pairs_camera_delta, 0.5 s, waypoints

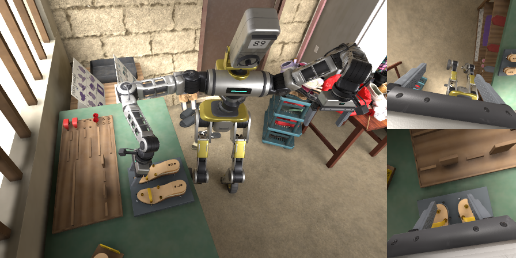R -261 205 1019, -44 70 56, -30 -70 64, 69. L 460 -24 833, -7 69 72, -100 -2 -7, 110. Base. Camera 1787, 6 -69 -72

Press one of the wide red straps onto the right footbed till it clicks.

R: position x=-158 y=-92 z=+79 rotation rx=-1.0 ry=-2.8 rz=+2.8 | L: position x=+0 y=+0 z=+0
